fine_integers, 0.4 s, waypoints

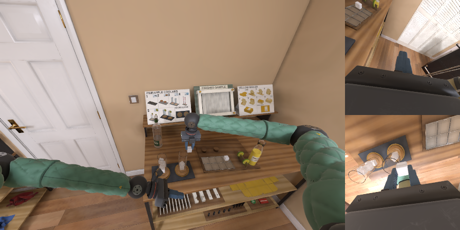R 639 -247 242, 0 0 -100, -15 -99 0, 28. L 406 -123 192, -23 -91 -35, -94 12 31, 0. Base. Camera 152 -23 802, 83 -19 -52, -22 -97 0
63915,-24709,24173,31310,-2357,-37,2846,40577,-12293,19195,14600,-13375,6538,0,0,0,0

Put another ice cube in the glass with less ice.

64317,-20741,23390,31340,-2355,-24,1846,40678,-12180,19135,14608,-13380,6541,30,-5,-7,-7
